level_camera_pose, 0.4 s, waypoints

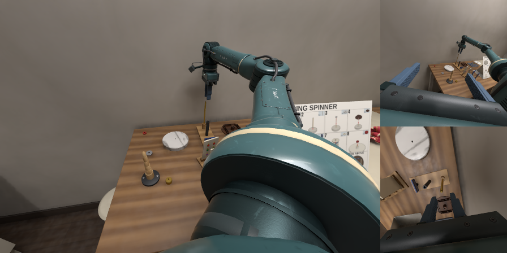R 92 257 656, 0 100 -1, -15 1 99, 32. L -422 69 -19, 33 14 93, 94 3 -34, 110. Base. Head -55 35. Camera 1336, 0 57 82, 100 0 0
R523564414500600499485501599032 L394517245533514593594503466110 B500500500 E500500

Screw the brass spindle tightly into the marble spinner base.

R521578413501600500486500599032 E501500
